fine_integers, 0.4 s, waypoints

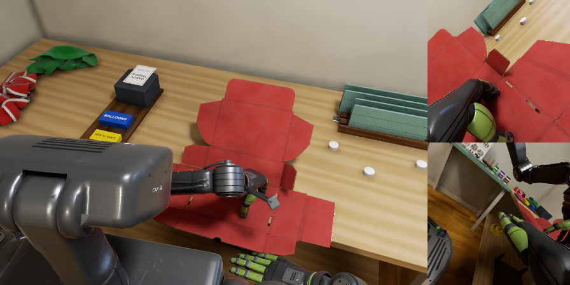R 231 -220 754, 10 29 -95, 28 91 30, 31, tips 55 104 75, 27 145 95, 4 154 102, -17 142 101, -37 120 89. L 440 -159 817, 1 0 -100, -93 37 -2, 79, tips 14 -2 124, 21 -94 126, 4 -98 126, -12 -95 122, -28 -94 107. Base. Camera -136 -185 1618, 69 16 -71, 20 -98 -2
23122,-21953,75360,4607,30169,4657,3095,5537,10358,7452,2681,14530,9503,406,15376,10150,-1728,14186,10143,-3705,11969,8947,44036,-15888,81720,-17594,25901,-176,7930,1399,-169,12436,2123,-9441,12560,407,-9756,12590,-1244,-9463,12157,-2798,-9446,10728,0,0,0

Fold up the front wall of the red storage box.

26142,-22572,80078,4722,30410,3920,3084,5536,10357,7457,2712,14498,9504,466,15383,10144,-1801,14503,9725,-4197,12320,8391,43846,-15777,80393,-17627,26019,44,8243,1821,39,12506,2091,-9448,12559,421,-10065,12682,-1240,-9483,12156,-2820,-9558,10692,15,0,4
